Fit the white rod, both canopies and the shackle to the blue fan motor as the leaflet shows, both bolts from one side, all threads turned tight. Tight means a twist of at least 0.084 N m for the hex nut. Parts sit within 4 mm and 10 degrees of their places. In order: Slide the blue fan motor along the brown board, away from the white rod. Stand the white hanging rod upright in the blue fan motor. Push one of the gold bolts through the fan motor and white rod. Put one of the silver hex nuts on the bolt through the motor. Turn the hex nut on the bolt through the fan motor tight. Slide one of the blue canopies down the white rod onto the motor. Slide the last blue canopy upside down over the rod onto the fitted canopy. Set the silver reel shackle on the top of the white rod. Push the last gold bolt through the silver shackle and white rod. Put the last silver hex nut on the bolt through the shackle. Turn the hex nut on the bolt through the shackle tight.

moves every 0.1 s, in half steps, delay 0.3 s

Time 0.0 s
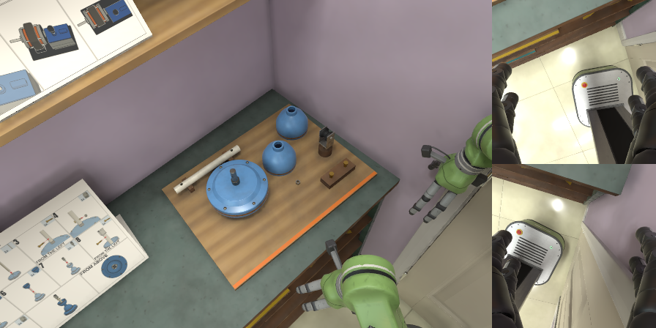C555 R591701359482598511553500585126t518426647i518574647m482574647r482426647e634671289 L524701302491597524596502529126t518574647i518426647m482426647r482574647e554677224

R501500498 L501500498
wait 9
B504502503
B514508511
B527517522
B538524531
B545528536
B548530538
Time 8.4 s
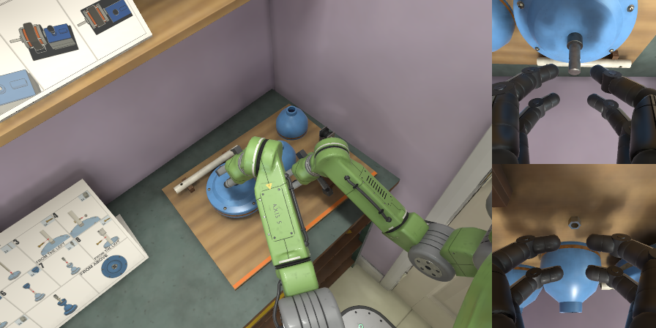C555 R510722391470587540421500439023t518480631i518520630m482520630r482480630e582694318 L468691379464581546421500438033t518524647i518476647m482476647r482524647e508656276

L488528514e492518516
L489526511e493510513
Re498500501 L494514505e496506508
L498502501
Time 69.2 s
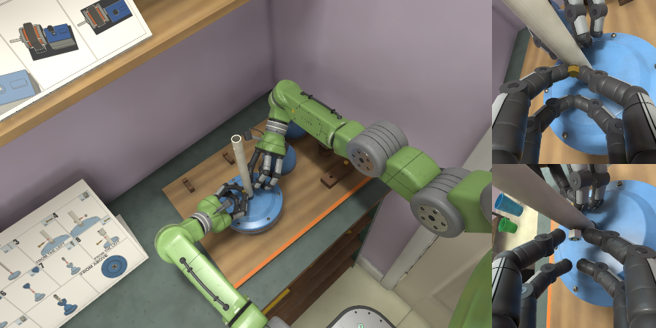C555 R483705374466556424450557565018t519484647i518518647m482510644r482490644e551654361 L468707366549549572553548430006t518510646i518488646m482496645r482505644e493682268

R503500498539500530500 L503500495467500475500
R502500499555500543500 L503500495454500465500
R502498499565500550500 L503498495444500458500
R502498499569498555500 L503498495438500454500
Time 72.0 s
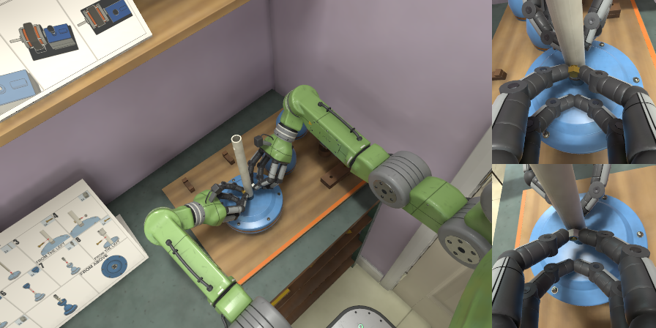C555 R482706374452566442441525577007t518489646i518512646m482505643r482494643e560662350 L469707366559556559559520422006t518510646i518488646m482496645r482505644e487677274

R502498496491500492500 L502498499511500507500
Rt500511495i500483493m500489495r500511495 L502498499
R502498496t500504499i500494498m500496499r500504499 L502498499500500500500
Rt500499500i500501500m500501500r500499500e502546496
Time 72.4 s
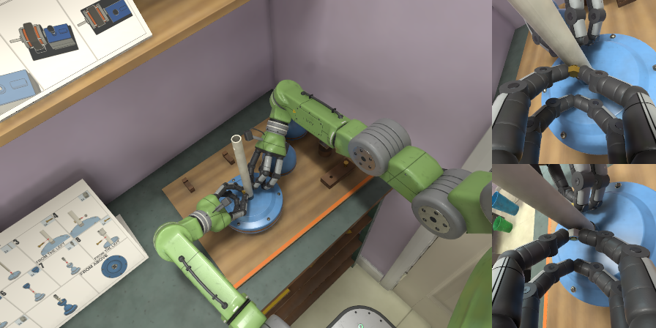C555 R483705374465556425449556566007t518489646i518512646m482505643r482494643e551651361 L468707366550550571554547430006t518510646i518488646m482496645r482505644e493683268

Rt500499500i500501500r500499500e503548498
Rt500498499i500501499m500502499r500498499
Rt500498500i500501500m500502500r500498500
Rt500498500i500502500m500502500r500498500
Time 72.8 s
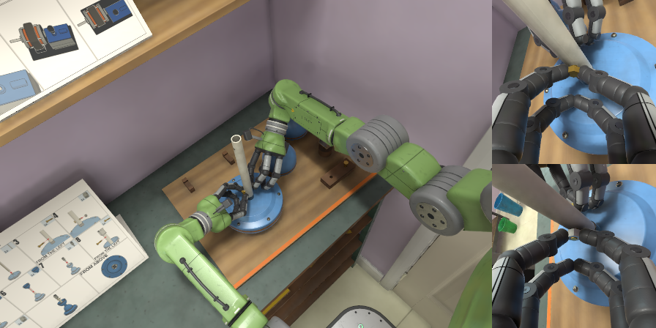C555 R483705374466556425450557565009t518488646i518513646m482506644r482493644e551651362 L468707366549549572553548430006t518510646i518488646m482496645r482505644e493683268

hold
R502498499501500502500t500498500i500502500m500502500r500498500 L503500498499500498500
R502500499509500508500t500497500i500503500m500507501r500494501 L503500498492500493500
R502500499522500518500t500497500m500509502r500493502 L503498498482500486500
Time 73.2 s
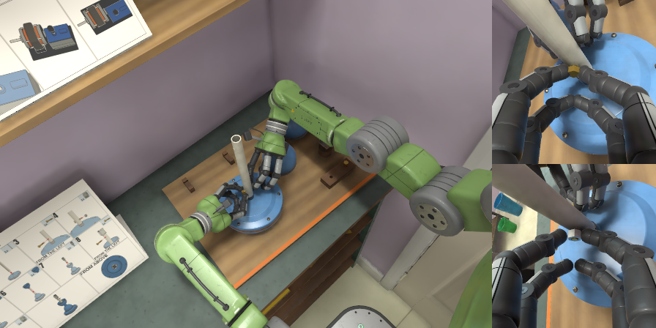C555 R483705374466556425450557565014t518485646i518515646m482508644r482491644e551651361 L468707366549549572553548430006t518510646i518488646m482496645r482505644e493683268

R502500499540500532500m500508502r500493502 L505498496466500473500
R503498498555500543500t500498501m500505502r500495502 L503498495453500463500
R502498496565500550500m500503501 L503498495444500458500
R500500497571500554500e539546449 L503498495438500454500e441440564
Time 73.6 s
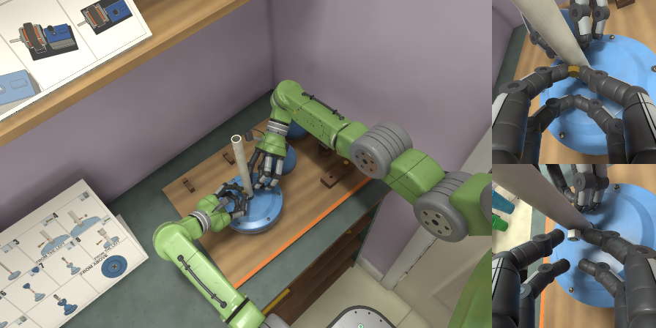C555 R483706374462560429447548570020t518482646i518518646m482514645r482486645e554654358 L468707366552551568556540427006t518510646i518488646m482496645r482505644e491682270

R502500499568500554500 L503498495440500456500
R502500499562502550500t500502500i500498500m500498500r500501500 L505498496446500461500
R503500498547500537500t500505499i500495499m500495499r500505499 L505496496461500470500
R502500499530500525500t500503499i500499500m500499500r500502500 L505496496475500481500e474472531
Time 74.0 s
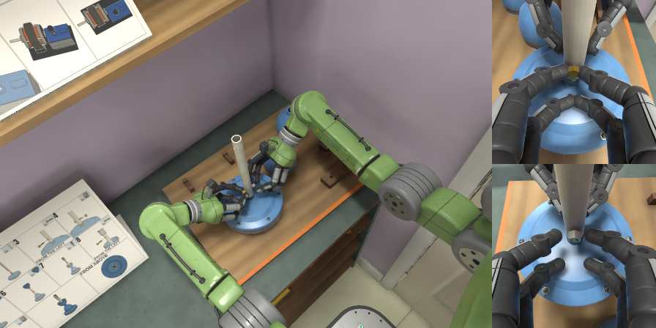C555 R482706375439568460439491579022t518480647i518519646m482519646r482481646e568667339 L469707365569555546561490421006t518510646i518488646m482496645r482505644e481671281

R502502499516500513500t500505500i500496500m500496500r500504500 L503498498487500493500
Ri500497501m500497501r500504501
Rt500504500i500496500m500496500 L505500496500500500500
Rt500499500i500496500m500496500r500505500
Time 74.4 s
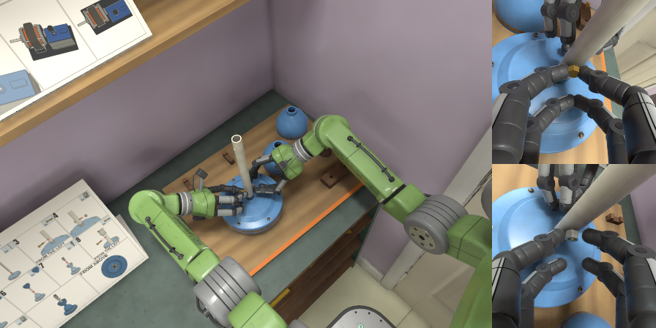C555 R481706376420558484448448568016t518484646i518516646m482516646r482484646e579677325 L470706364582549530554453430006t518510646i518488646m482496645r482505644e472660291

Rt500504498i500495498m500496498r500505497
Rt500510496i500488495m500488495r500512494
R503498498t500517492i500481490m500481490r500518490
Rt500516493i500480490m500483492r500516492
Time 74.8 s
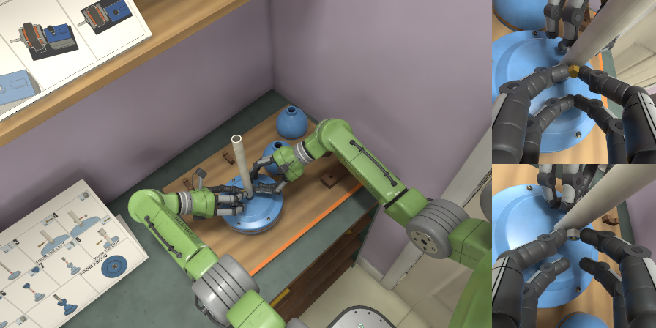C555 R481706376419557485449445566011t518486647i518513647m482513646r482488647e579678324 L470706364582549529554451431006t518510646i518488646m482496645r482505644e471660291

R502498499493500495500t500516493i500479490r500515493 L504500499507502505500
R502498499483500488500 L504500499514502512500
R503498498470500478500 L504500499523500520500
R503498498460500468500 L503500500534500527500
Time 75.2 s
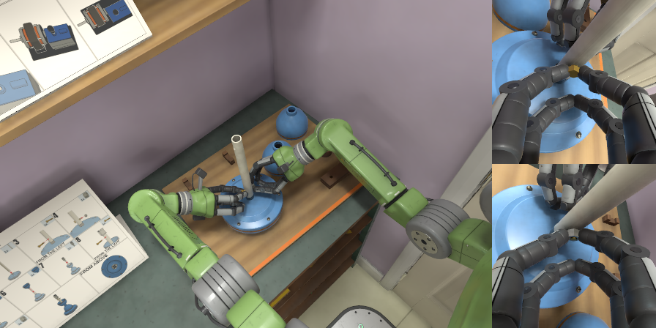C555 R481706376419557485449445566007t519488646i518512646m482506643r482495643e579678324 L470706364582549529554451431006t518510646i518488646m482496645r482505644e471660291

R503498498449500461500 L501500502544500534500
R503498498441500455500 L501500502551500539500
R502498499439500451500 L498500501555502541500
R500496497440500453500 L498500501554502539500
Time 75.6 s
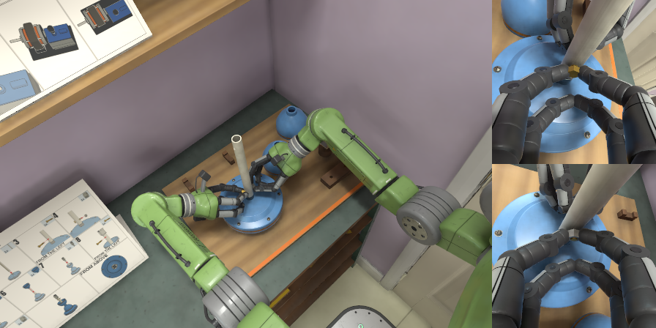C555 R482706375429565472442469576007t518489646i518512646m482506644r482495643e574673332 L470707364575554537559471424006t518510646i518488646m482496645r482505644e477666286

R502496496447500458500 L500498500546500535500
R503496498456500463500 L500498500539500530500
R503498498468500472500 L501498502530500522500
R503498498479500483500 L502498499518500514500
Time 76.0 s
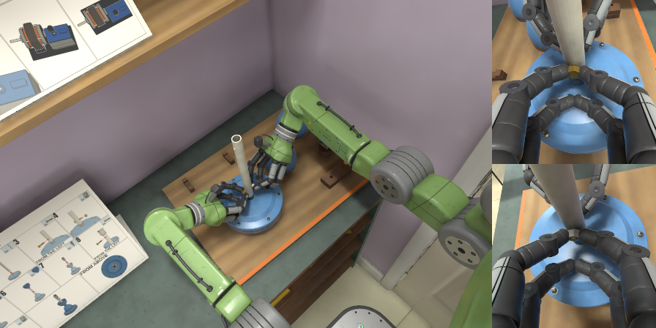C555 R482706374452565442441525577007t518489646i518512646m482506644r482495643e560658350 L469707366559555559559520422006t518510646i518488646m482496645r482505644e487678274

R502498496491500492500 L502498499509500505500
L502500499504500502500
hold
hold
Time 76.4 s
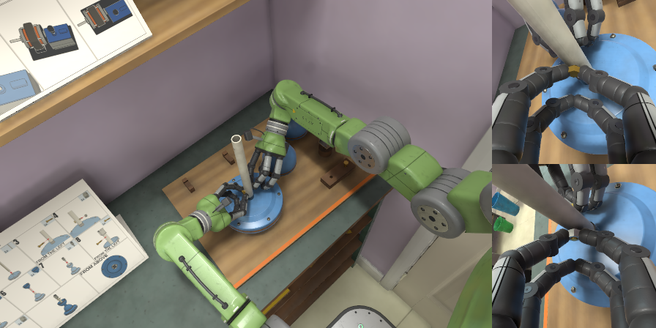C555 R483705374465556425450556566007t518489646i518512646m482506644r482495643e551651361 L468707366549550571554547430006t518510646i518488646m482496645r482505644e493684268

Rt500511495i500483493m500489495r500511495
Rt500504498i500494498m500496498r500504498
Rt500499500i500501500m500501500r500499500
Rt500499500m500501500r500499500
Rt500498500i500502500m500501500r500498500
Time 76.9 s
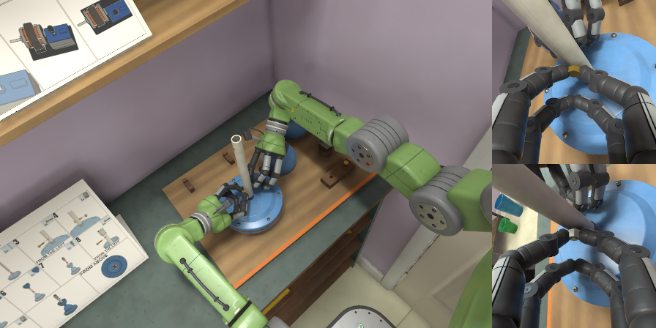C555 R483705374466556425451558565007t518489646i518512646m482506644r482495643e551651362 L468707366549549572553548430006t518510646i518488646m482496645r482505644e493684268

Rt500498500i500502500m500502500r500498500
Rt500497500i500503500m500503500r500497500
Rt500498500r500498500
Ri500501500m500503501r500496501
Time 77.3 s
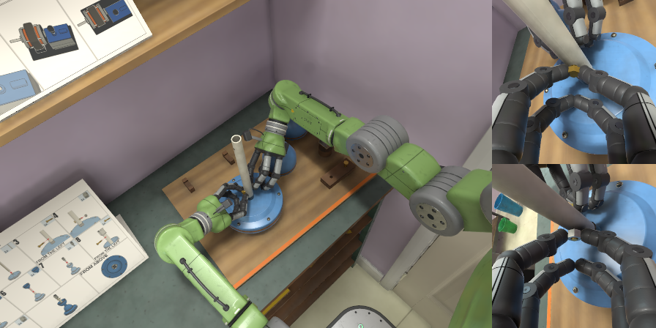C555 R483705374466556425450557565012t518487646i518515646m482508644r482493644e551651361 L468707366549549572553548430006t518510646i518488646m482496645r482505644e493684268

Rt500499500m500504501r500494501
R502498499502500503500t500497500i500502500m500507502r500492502e502508499 L502498499499500498500
R500498500516500513500t500497500m500507501r500493502e518536478 L503498498487500490500
R500500500533500525500m500505501r500495501e535560454 L503500498473500478500
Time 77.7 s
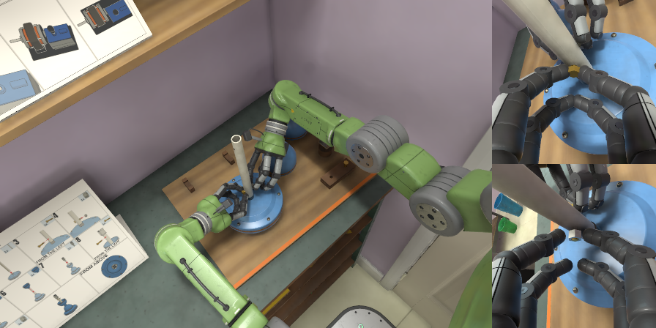C555 R483705374466556425450557565017t518484646i518517646m482512645r482490644e551651361 L468707366549549572553548430006t518510646i518488646m482496645r482505644e493684268

R502500499550500537500r500497501 L505500496457500468500
R502500499561500549500 L503498495445500459500
R502498499570498557500 L505498493438500454500
R502498499576498560500t500501500i500499500r500501500 L503498495436500451500
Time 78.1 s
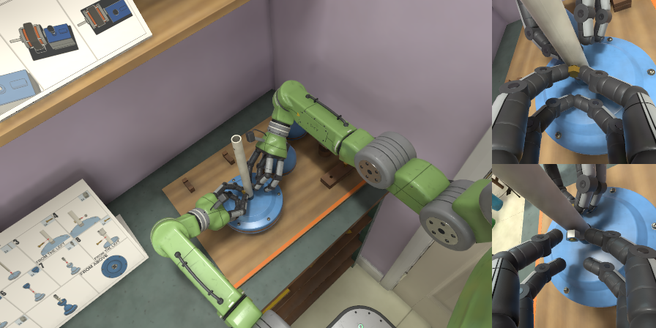C555 R482706374458563435444538574022t518481646i518519646m482518646r482482646e555658356 L468707366555553564558531425006t518510646i518488646m482496645r482505644e490682271

R502498499566500552500t500502499i500496499m500497499r500504499 L505498496444500458500
R500498500551500539500t500500501i500500501m500500501r500501500 L505496496457500468500
R500500500529500523500t500504500i500496500m500496500r500505500 L505498496475500481500t501472483i499542470
R502500499510500510500i500496500 L503500498491500495500
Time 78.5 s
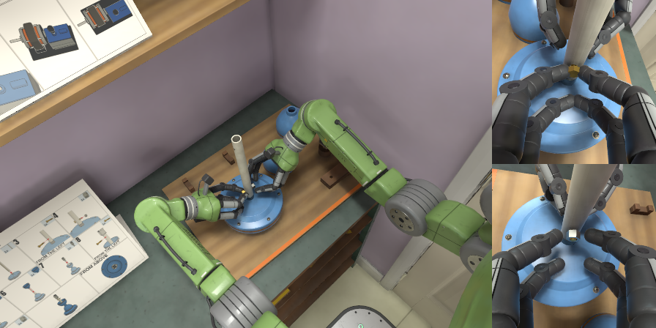C555 R482706375431566471441472576021t518481646i518519646m482519646r482481647e570676336 L470707365575554539559474423006t518510646i518488646m482496645r482505644e478668283

Rt500505500i500495500m500495500r500505500e502514499
Rt500505500i500495500m500495500r500505500
Rt500499500i500496500m500496500
Rt500504498i500495498m500495498r500505498
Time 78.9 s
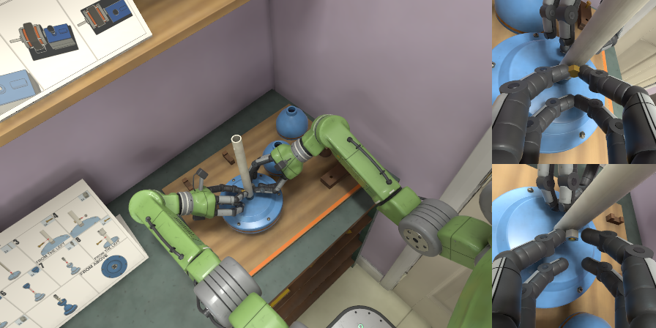C555 R481706376422560482447450568014t518485646i518515646m482515646r482486647e577683327 L470707364581550531555456429006t519510646i518488646m482496645r482505644e472660290

Rt500510495i500487494m500488494r500512494
Rt500517492i500480489m500481490r500519489
R503500498493500495500i500479490 L503500498505500503500
R503498498483500488500r500515492 L503500498514500512500
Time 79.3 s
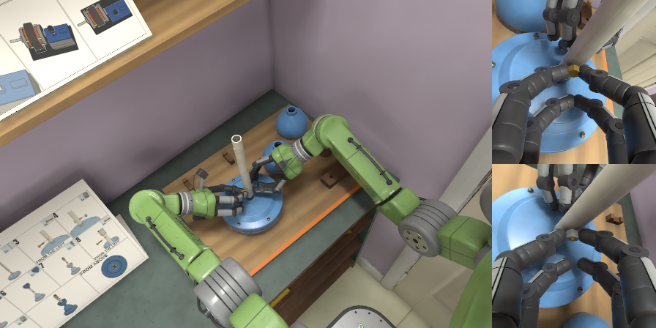C555 R481705376421559482447450569010t518486646i518512646m482510645r482492645e577683327 L470707364581551531555456429006t519510646i518488646m482496645r482505644e472660290

R502498499467500475500i500479490 L503500500527500522500
R503498498452500462500 L501498502540500532500
R503498498440500453500 L501498502551500539500
R502498499434500448500 L500500503557500544500
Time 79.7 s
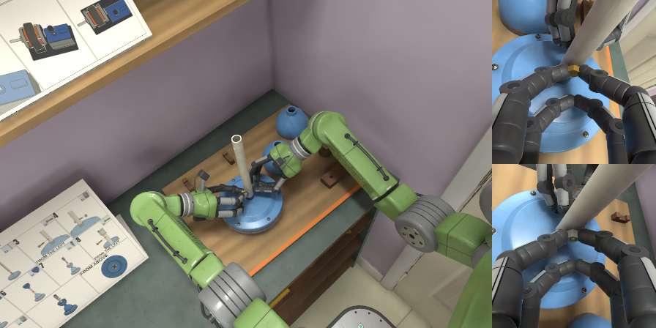C555 R481706376426563477444461573007t518488646i518511646m482506643r482495643e576682329 L470707364577553535557465426006t519510646i518488646m482496645r482505644e474662288

R502496499434500448500e428420593 L500500503557500544500e529536469
R503498498439500451500 L498498501552500540500
R503498498452500462500e443442570 L500498500543500532500
R503498498468500472500 L502498499530500522500
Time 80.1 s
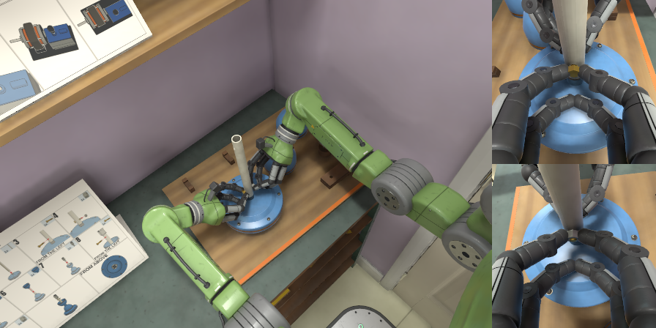C555 R482706375449567446440517578007t518488646i518511646m482506643r482495643e563668345 L469707365561556556560514421006t519510646i518488646m482496645r482505644e484674277

R503496498482500484500 L502498499516500510500
R502496496t500513495i500481491m500487494r500513494 L502498499505500503500
Rt500506498i500491497m500494498r500506498
Rt500499500i500499500m500501500r500500499
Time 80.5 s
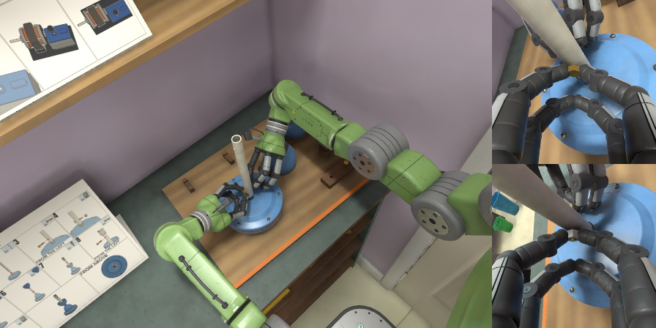C555 R483705374465556425449556565007t518488646i518511646m482506643r482495643e552656360 L468707366549550571554547430006t519510646i518488646m482496645r482505644e492682268

Ri500501500r500499500
Rt500498500i500501500m500501500r500499500
Rt500498500i500502500m500502500r500498500
hold
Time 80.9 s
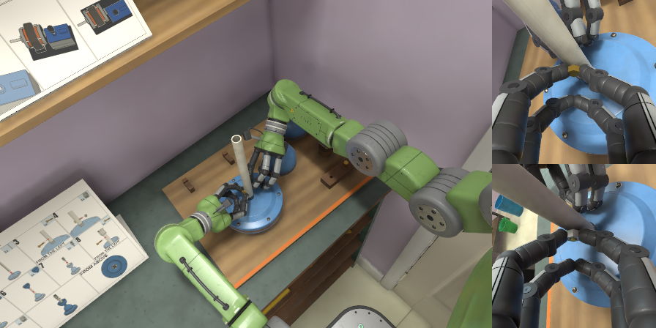C555 R483705374466556424450557565010t518486646i518512647m482507644r482494644e551654361 L468707366549550571553548430006t519510646i518488646m482496645r482505644e493682268

Ri500501499
Rt500502500m500500499
R502498499508500507500t500498500i500504500m500505501r500494501 L502498499493500495500
R502498499518500514500t500497500m500507502r500491502 L503498498486500488500
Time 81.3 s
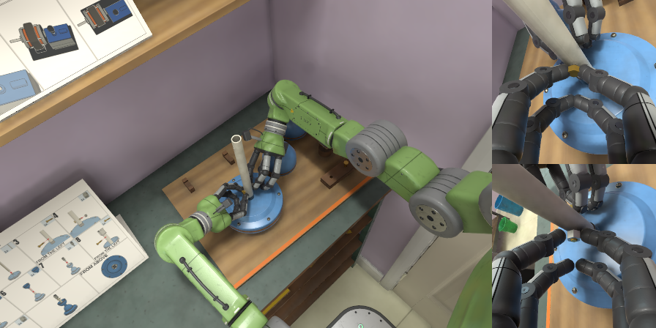C555 R483705374466556424450557565014t518484646i518515647m482509644r482492644e551654361 L468707366549550571553548430006t519510646i518488646m482496645r482505644e493682268

R502500499534500527500t500496500m500508502r500491502e512514483 L503498498473500478500e472488529
R503500498551500542500i500502500m500506502r500494502 L503500495457500465500t499472483i501542470
R503498498565502550500r500496501 L503500495445500459500i501542470
R503498498571500554500i500501500 L505496493440500456500i501542470
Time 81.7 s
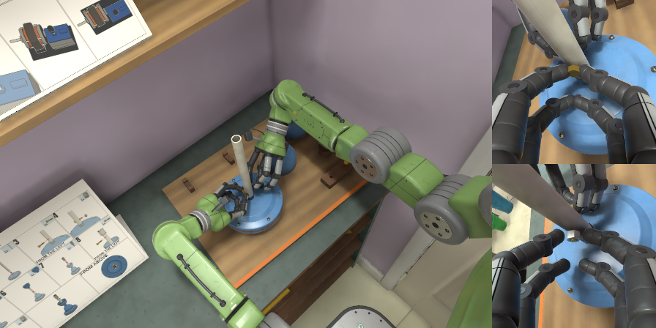C555 R482706374462560430446547570019t518482646i518518646m482514645r482486645e553656359 L468707366552552568556539427006t519510646i518488646m482496645r482505644e491681269

R500498497568500554500m500501500 L503496495440500456500i502542470
R500500497564500552500m500499500r500500501 L502498496444500458500i502542470
R502500499552500540500t500502499i500497499m500497499r500503499 L505498496456500466500i502542470
R502502499535500528500t500500501i500500501m500500501r500501500e523522471 L505496496470500478500i502542470e469468535
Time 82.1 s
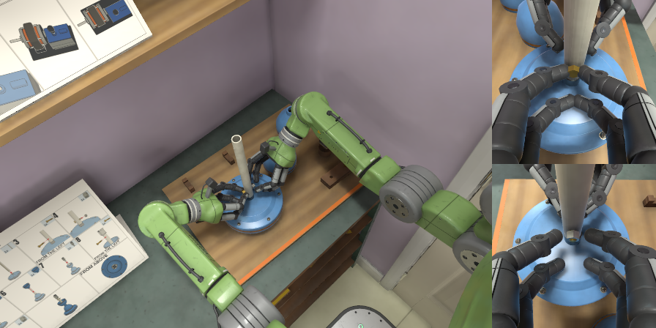C555 R482706375437568463439487579022t518481646i518519646m482519646r482481646e567668340 L469707365570555545560488421006t518510646i518488646m482496645r482505644e482672280

R502500499518500516500t500504500i500496500m500496500r500505500 L505498496483500488500i502542470
Li502542470
R503498498501500502500t500505500i500495500m500495500r500504500 Li502542470
Rt500499500i500495500m500495500r500505500 Li502542470
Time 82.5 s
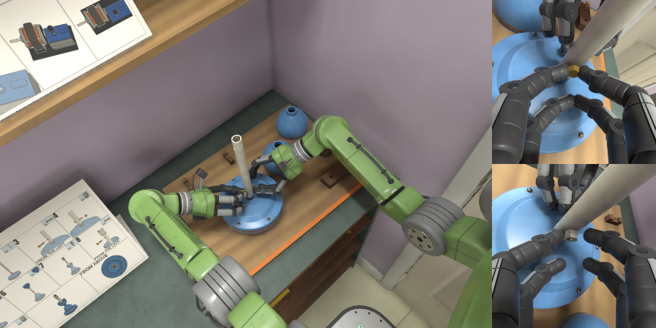C555 R481706376420558484448447567021t518482646i518518646m482518647r482482646e578679326 L470706364582549529553452430006t518510646i518488646m482496645r482505644e472660291

Rt500499500i500496500m500496500 Li501542470
R502500499t500503499i500497499m500496499r500504499 Li501542470
Rt500511497i500490495m500489495r500511495 Li501542470
Rt500516494i500482491m500482491r500518491 Li501542470
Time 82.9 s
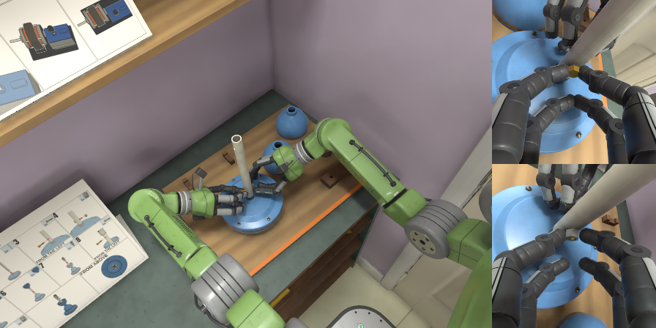C555 R481705376419557485449445566013t518484647i518513647m482512647r482488647e579679325 L470706364582549529553451431006t518510646i518488646m482496645r482505644e471659291

Rt500516493i500479489m500482490r500518490 Li501542470
Rt500516493i500479489 Li501542470
R502498499495500497500i500479490m500484492r500516492 L503500498504500505500i501542470
R502498499488500491500 L503500498510500510500i501542470
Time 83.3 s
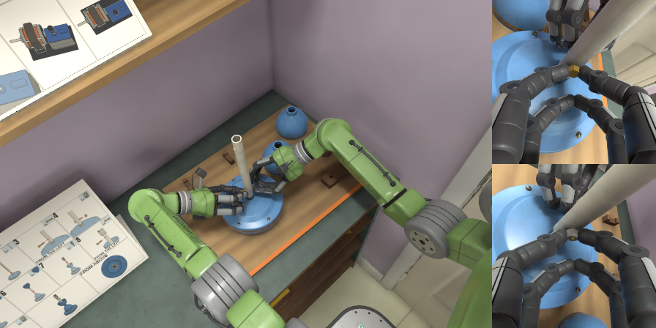C555 R481706376419557485449446566008t518487646i518511646m482506644r482494644e579679325 L470706364582549529553451431006t518510646i518488646m482496645r482505644e471659291

R503496498475500481500 L503502498522500518500i501542470
R503498498462500471500 L503502500533502525500i501542470
R502498499453500463500 L501500502542502531500i501542470
R502498499444500455500 L500500503550500537500i501542470
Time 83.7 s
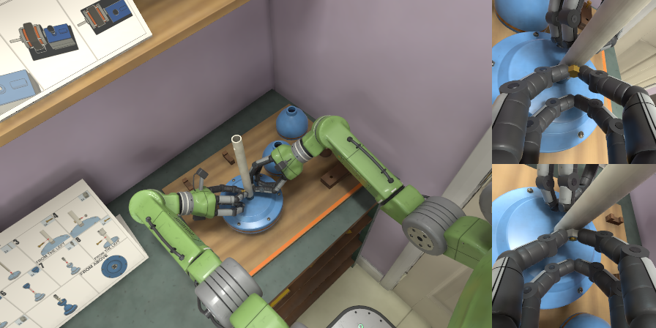C555 R481706376422560481446453570007t518488646i518511645m482505644r482495644e578678326 L470706364580551532556457429006t518510646i518488646m482496645r482505644e473661290

R502496499439500451500 L498500501552500540500i501542470
R503496498439500451500 L500498500552500540500
R503498498444500455500 L500498500550500537500
R500498497452500462500 L500500500543502532500
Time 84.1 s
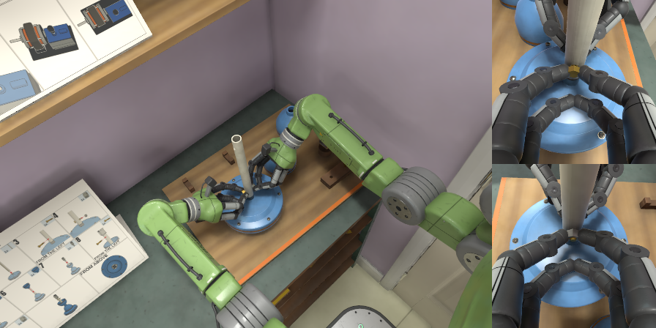C555 R482706375441568456439499579007t518488646i518511646m482505644r482495644e568668339 L469707365566557549561498421006t518510646i518488646m482496645r482505644e481671281

R500496497464500470500 L500500500531502524500
R502496496477500480500 L500498500522500515500
R502496496488500491500 L502498499513500507500
R502498496t500513494i500481491m500486493r500514493 Li501542470
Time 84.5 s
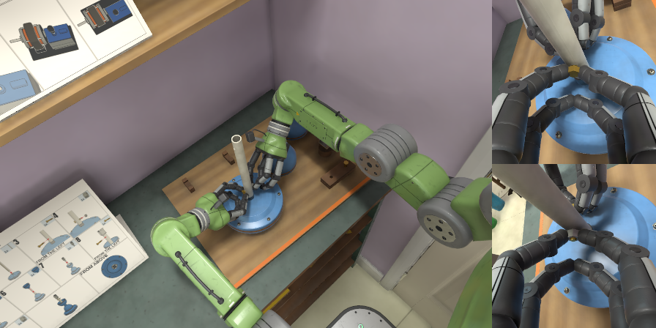C555 R482706374462560429446548569007t518488646i518511646m482505644r482495644e554653357 L468707366552552568555540427006t518510646i518488646m482496645r482505644e490682271

R502498496500500500500t500506498i500491497m500493497r500507497 Li501542470
Rt500499500i500499500m500500501r500500501 Li501542470
Rt500499500i500501500m500501500r500499500 Li501542470
Rt500498500i500501500m500501500r500499500 Li501542470
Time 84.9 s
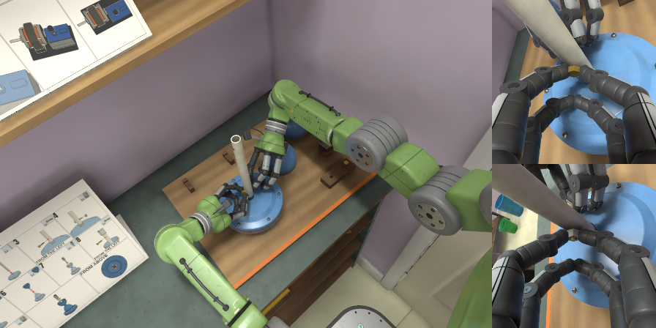C555 R483705374466556424450557565008t518488646i518512646m482505644r482494644e550651362 L468707366549549572553548430006t518510646i518488646m482496645r482505644e493684268

Rt500498499i500502499m500502499r500498499 Li501542470
Rt500497499i500502499m500503499r500497499 Li501542470
Rt500499500i500502500 Li501542470
Ri500501500m500501500r500499500 Li501542470
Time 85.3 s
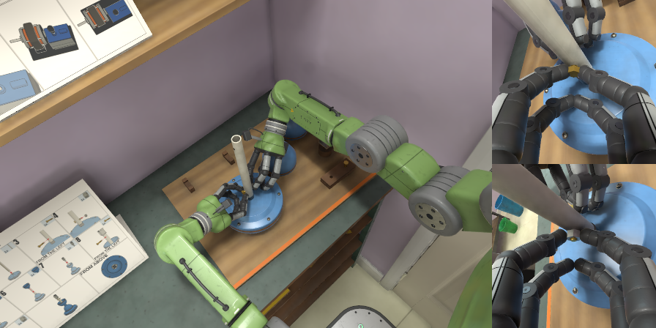C555 R483705374466556424450557565012t518486647i518514646m482507645r482492645e550651362 L468707366550549572553548430006t518510646i518488646m482496645r482505644e493684268

R502500499508500507500t500498500i500503500m500507501r500493501 L502498499495500497500i501542470
R502500499518500514500t500497500i500503500m500508502r500492502 L503498498484500490500i501542470
R502500499534500527500i500503501m500508502r500492502 L503498498470500478500i501542470
R502498499551500539500 L505500496456500466500i501542470
